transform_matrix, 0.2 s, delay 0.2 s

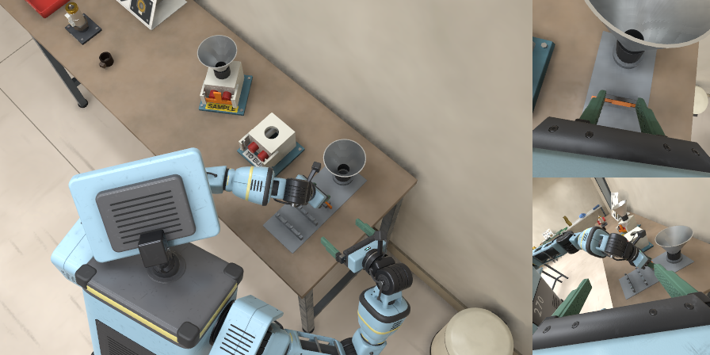R 423 -332 1145, 37 85 -37, 84 -47 -25, 110. L 593 -177 913, 48 -14 -87, -29 -96 0, 53. Base. Camera -93 -522 2701, 33 27 -91, 48 -87 -8
right matrix: 0.389 0.844 0.368 0.423 0.224 -0.474 0.851 -0.332 0.893 -0.249 -0.374 1.145; gripper: 0.110
left matrix: 0.828 -0.291 0.479 0.593 -0.254 -0.957 -0.143 -0.177 0.499 -0.003 -0.866 0.913; gripper: 0.053
base: 0.000 0.000 0.000

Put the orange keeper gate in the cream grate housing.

right matrix: 0.390 0.844 0.368 0.423 0.223 -0.474 0.852 -0.332 0.893 -0.250 -0.373 1.144
left gripper: 0.022
